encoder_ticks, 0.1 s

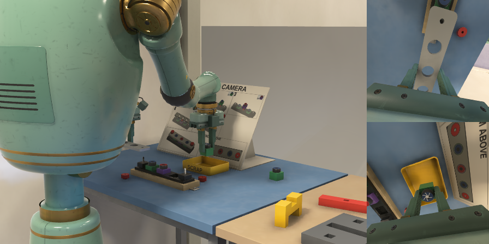R joints 44 -8 2 51 136 112 -94, 552 -181 77, 0 0 -100, 87 -49 0, 31. L joints 47 13 -59 75 80 -113 -29, 474 88 91, -1 0 -100, -92 40 1, 45. Torso joints 423. Base. Camera -1105 -790 496, 91 38 -18, 38 -92 -1
2547,1962,2066,2631,3600,3321,984,31,2588,2197,1382,2901,2958,762,1723,45,423,0,0,2048

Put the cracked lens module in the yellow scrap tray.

2551,1958,2078,2601,3608,3286,998,0,2589,2197,1382,2901,2958,762,1724,35,423,0,0,2048
